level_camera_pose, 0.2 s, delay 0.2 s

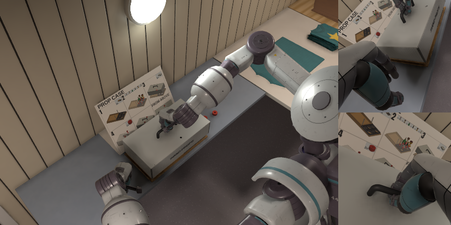R -9 1271 947, -2 100 2, -50 -2 86, 0, tips 21 53 152, 30 64 154, 6 60 153. L -180 1260 644, 0 100 1, -3 1 -100, 34, tips 21 -31 154, 30 -85 155, 6 -86 155. Base. Camera 2230, 0 77 64, 100 0 0
R498818487498600502450498586000t500500500i500500500m500500500 L455815411500600501497501400034t500500500i500500500m500500500 B500500500

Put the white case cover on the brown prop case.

R498820487498600502450498586000t505531485i498476488m501494497 Lm500501500
